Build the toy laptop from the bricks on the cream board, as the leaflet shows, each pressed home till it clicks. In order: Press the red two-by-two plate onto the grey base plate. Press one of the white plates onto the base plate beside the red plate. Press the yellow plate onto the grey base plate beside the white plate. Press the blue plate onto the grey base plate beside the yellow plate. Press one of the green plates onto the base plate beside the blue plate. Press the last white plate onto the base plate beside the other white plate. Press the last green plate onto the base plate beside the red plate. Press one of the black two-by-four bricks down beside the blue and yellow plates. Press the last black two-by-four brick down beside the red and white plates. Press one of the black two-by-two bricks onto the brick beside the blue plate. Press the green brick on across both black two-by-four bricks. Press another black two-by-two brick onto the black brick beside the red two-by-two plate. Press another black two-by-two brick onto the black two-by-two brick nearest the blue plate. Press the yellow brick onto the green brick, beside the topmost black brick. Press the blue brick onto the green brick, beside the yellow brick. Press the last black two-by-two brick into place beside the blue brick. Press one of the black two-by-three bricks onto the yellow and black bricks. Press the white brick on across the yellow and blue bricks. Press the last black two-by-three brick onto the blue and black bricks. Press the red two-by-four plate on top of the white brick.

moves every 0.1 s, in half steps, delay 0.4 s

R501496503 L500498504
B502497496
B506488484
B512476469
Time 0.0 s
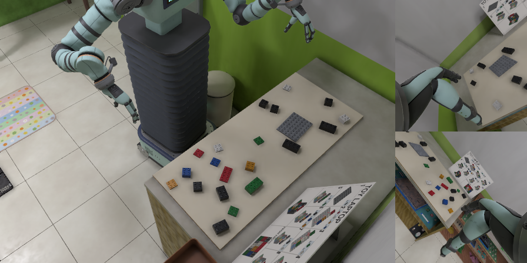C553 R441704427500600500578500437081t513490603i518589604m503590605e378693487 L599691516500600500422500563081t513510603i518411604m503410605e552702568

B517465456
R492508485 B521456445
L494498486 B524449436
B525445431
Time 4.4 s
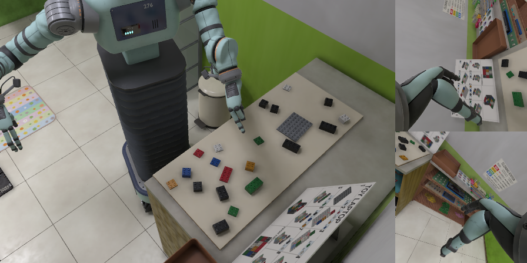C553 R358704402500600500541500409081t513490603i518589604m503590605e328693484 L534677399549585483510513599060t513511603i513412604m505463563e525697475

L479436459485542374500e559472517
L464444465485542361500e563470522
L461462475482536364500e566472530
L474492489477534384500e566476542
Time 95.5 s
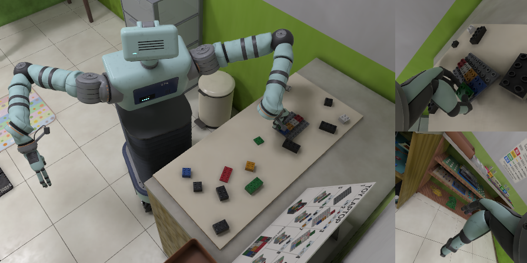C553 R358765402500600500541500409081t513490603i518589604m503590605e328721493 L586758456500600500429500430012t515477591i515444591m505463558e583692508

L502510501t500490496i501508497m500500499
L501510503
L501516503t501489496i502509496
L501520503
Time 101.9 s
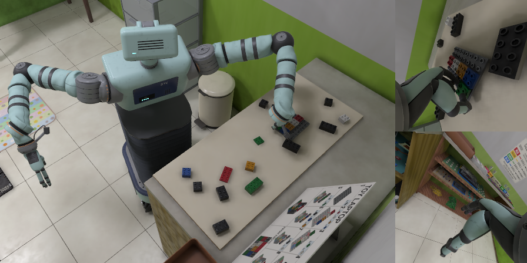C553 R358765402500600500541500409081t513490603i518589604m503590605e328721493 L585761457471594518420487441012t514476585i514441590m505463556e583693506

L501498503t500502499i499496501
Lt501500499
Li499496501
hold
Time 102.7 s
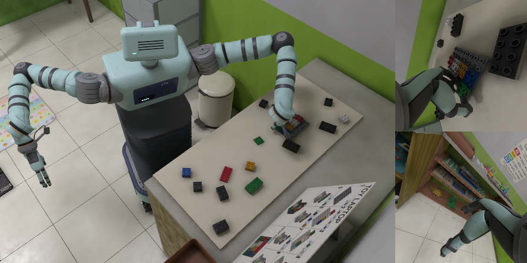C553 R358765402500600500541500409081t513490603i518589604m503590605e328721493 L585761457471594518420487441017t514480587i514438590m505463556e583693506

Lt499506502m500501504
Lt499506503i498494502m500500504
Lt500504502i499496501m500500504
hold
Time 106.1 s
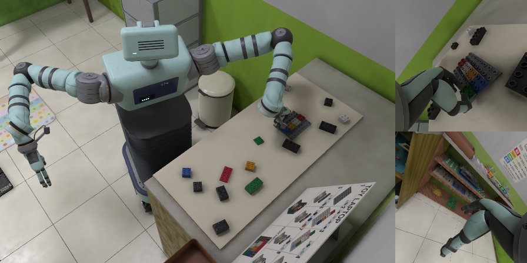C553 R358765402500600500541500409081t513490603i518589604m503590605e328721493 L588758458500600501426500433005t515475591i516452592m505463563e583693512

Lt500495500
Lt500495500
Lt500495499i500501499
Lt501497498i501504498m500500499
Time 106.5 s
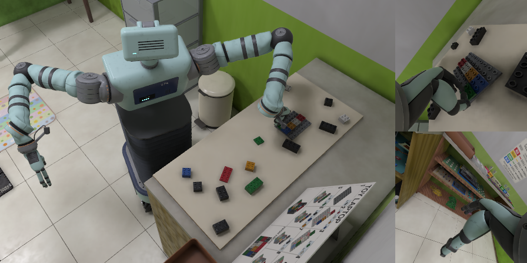C553 R358765402500600500541500409081t513490603i518589604m503590605e328721493 L588758458500600501426500433000t514471591i516457592m505463563e583693512

L501498503m500500497
L501502503
L499504502m500500497
L499506502t500498499m500500497e499496493
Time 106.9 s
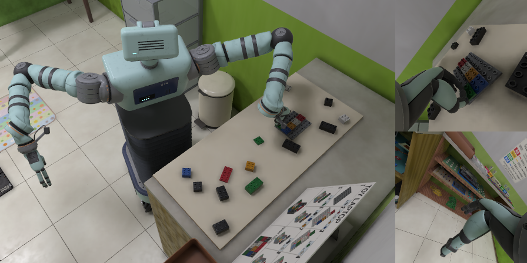C553 R358765402500600500541500409081t513490603i518589604m503590605e328721493 L588758458500600501426500433000t515466591i516456592m505463562e583693512

L499510502
L499512502t500497499i500503498
L501518503t502490494i502510493
L502520501t503484490i504515488m500500499
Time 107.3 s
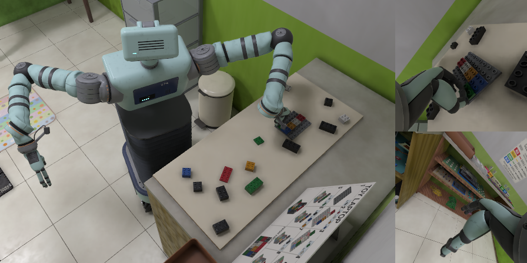C553 R358765402500600500541500409081t513490603i518589604m503590605e328721493 L588759458500600501426500433000t515467590i516458592m505463559e583693511

L503524504t503482489i504517487m500500498
L503528504t503483490m500500497
L503530504
L503522504m500500498
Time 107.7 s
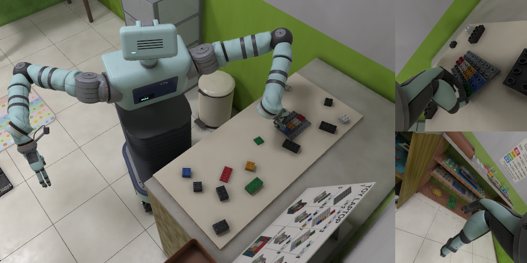C553 R357765402500600500541500409081t513490603i518589604m503590605e328721493 L587761458500600500426500433000t515466589i516458591m505463557e583692511

L503504504m500499498
L503488504t503484491i504516489m500499499
L501482503t502492496i502506495m500500502
L498480504t500506500i499491499m500501506
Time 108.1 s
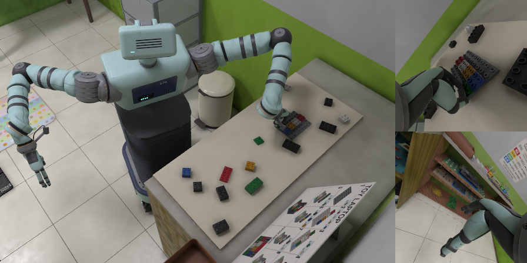C553 R357765402501600500541500409081t513490603i518589604m503590605e328721492 L587761458500600500426500433000t515466588i516457590m506463554e583693510

Lt500513501i498483500m500501508
L498494504t500515502i498484501
Lt499511502m500500504
hold
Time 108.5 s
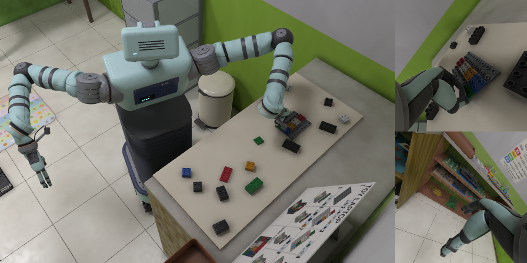C553 R358765402500600500541500409081t513490603i518589604m503590605e328721493 L588759458500600501426500433000t514465589i516458591m506463554e583692511

Lt500502500
Li500499500
L502488510t499507500i499494500
L507478522500498500500t499508500i499493500
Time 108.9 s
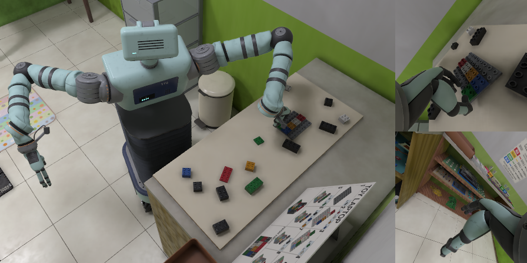C553 R358765402500600500541500409081t513490603i518589604m503590605e328721493 L588758458500600501426500433014t514479591i514441591m506464562e583692511

L515480544500494500500
L523488571500490500500
L528494589500490500500
L530498597500490500500
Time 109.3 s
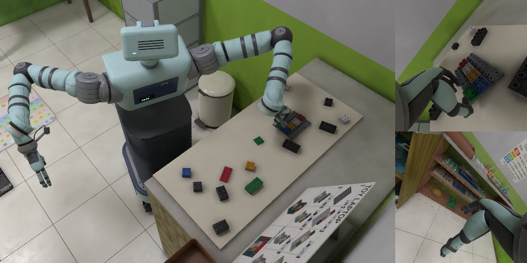C553 R358765402500600500541500409081t513490603i518589604m503590605e328721493 L588757460500600501426500433020t514484591i514438591m506464562e583692512

L531500600500488500500
L533502601501488498500e461510586
L532502598501488498500e454496578
L531500596503488499500e451484567
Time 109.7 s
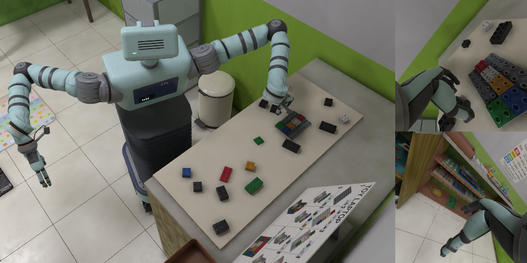C553 R358765402500600500541500409081t513490603i518589604m503590605e328721493 L593754475500600500430500428027t513488591i513434591m506464562e581694528

L527500586502488501500e455478551
L524502574500488500500e460476538
L518504557501492498500e472478524
L513506541501494498500e483484511
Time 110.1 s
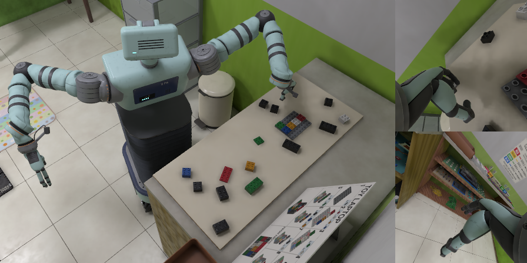C553 R358765402500600500541500409081t513490603i518589604m503590605e328721493 L600755497500600500437500422027t513488591i513434591m506464562e572697548

L507504522e491490504
hold
L499498502
L499498502
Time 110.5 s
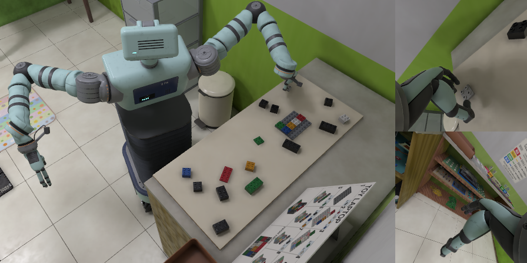C553 R358765402500600500541500409081t513490603i518589604m503590605e328721493 L605756512500600500443500418027t513488591i513434591m506464562e563693557

hold
hold
L498506504t500499500i500501500
L497512505
L495514504e501492494
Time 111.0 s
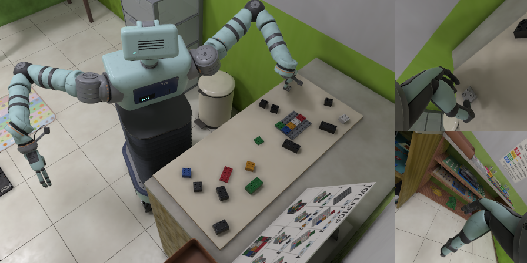C553 R358765402500600500541500409081t513490603i518589604m503590605e328721493 L606757513500600500444500417027t513488591i513434591m506464562e562691558

L495516504e502488492
L497518505e504494493
L498518504e506496492
L499512502e506496492
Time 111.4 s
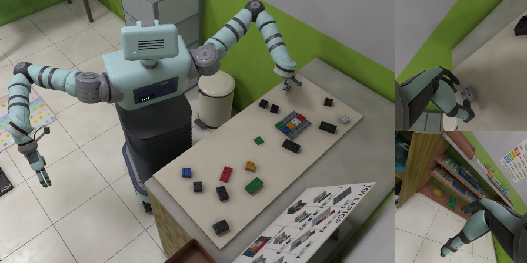C553 R358765402500600500541500409081t513490603i518589604m503590605e328721493 L606759514500600500444500417026t513487591i513434591m506464562e562692558

L500506500e504494493
L499504502
L499502502
hold
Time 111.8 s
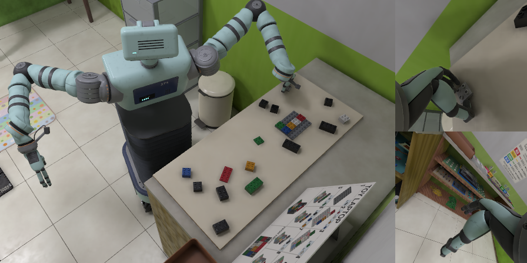C553 R358765402500600500541500409081t513490603i518589604m503590605e328721493 L605764514500600500444500417026t513487591i513435591m506464562e562690556

Li500500501
Lt501496500i501505501
L499502502
hold
Lt500498500i500505500
hold
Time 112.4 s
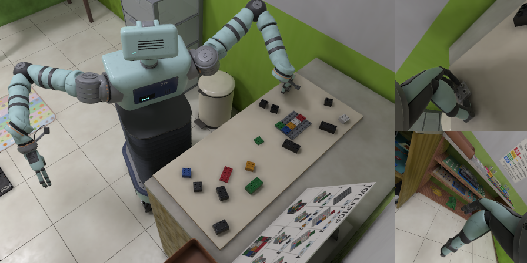C553 R358765402500600500541500409081t513490603i518589604m503590605e328721493 L605764514500600500444500417025t513487590i513435591m506464562e563689556

Lt500498500i500505500
Lt500500501i500500501
Lt499500500i500501500m500500499
Li500501500m500500498
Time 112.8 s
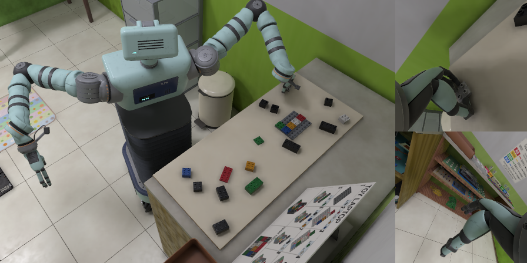C553 R358765402500600500541500409081t513490603i518589604m503590605e328721493 L605764514500600500444501417020t514483590i514439591m506464562e563689555

Lt500498500i500503500m500500497
Lm500500497
Lm500500497
hold
L501500503
L501494503
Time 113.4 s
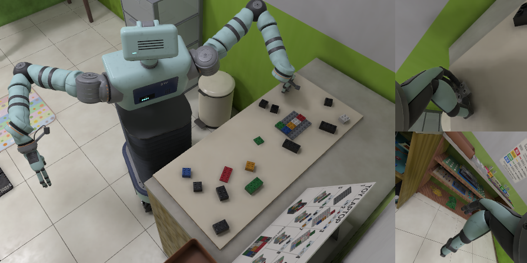C553 R358765402500600500541500409081t513490603i518589604m503590605e328721493 L605764514500600500444500417018t514482590i514441591m506464560e563689555

L499488502
L499482502t500497499i500504499m500499499
L499480502
L499480502
L499480502
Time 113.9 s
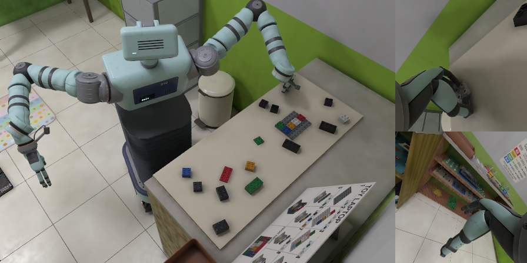C553 R358765402500600500541500409081t513490603i518589604m503590605e328721493 L605764514500600500444500417017t514482591i514441591m506464558e563689556

L499480502
L499484502
L499490502
hold
